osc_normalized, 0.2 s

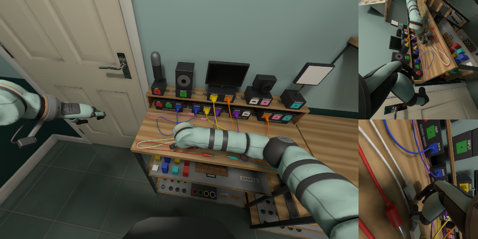R 499 -88 823, -2 -44 -90, 100 -3 0, 7, tips 14 25 91, 15 53 92, 6 36 62. L 437 293 1027, 40 16 -90, -37 93 0, 15, tips 14 -20 90, 14 -59 92, 5 -37 62. Base. Head 0 41. Camera 142 2 1366, 66 0 -75, 0 -100 0

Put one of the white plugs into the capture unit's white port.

[-0.005, 0.000, -0.015, 0.000, 0.000, 0.000, 0.63, 0.000, -0.020, 0.000, -0.003, 0.021, 0.000, 0.000, 0.000, 0.000, 0.000, 0.002, -0.001, 0.000, 0.000, 0.000, 0.62, 0.000, 0.000, 0.000, 0.000, 0.000, 0.000, 0.000, 0.000, 0.000, 0.000, 0.000, 0.000, 0.000, 0.000]
